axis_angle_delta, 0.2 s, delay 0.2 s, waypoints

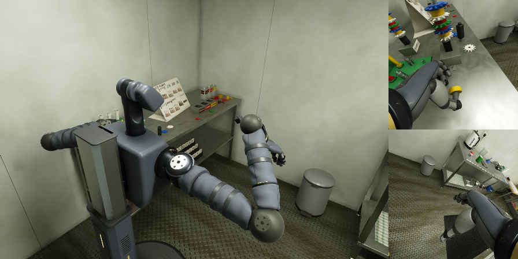R 330 -429 1085, 0 0 -100, 87 -50 0, 96, tips 15 -12 123, 21 106 124, 4 106 125, -13 107 122, -28 104 102. L 330 488 814, 8 -40 -91, -98 -19 0, 30, tips 16 -16 107, 16 -79 108, 7 -44 74, -10 -40 66, -22 -39 59. Base. Camera -431 -663 1613, 70 54 -46, 62 -78 2

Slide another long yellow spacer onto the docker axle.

right position: 0.0 -0.1 0.0; thumb: 0.0 0.0 0.0
left position: 0.2 0.1 0.1; gripper: 3.1; thumb: -0.1 0.0 0.0; index: 0.0 0.0 0.0; middle: 0.0 0.0 0.0; ring: 0.0 0.0 0.0; little: 0.0 0.0 0.0
base: -0.1 0.0 0.0
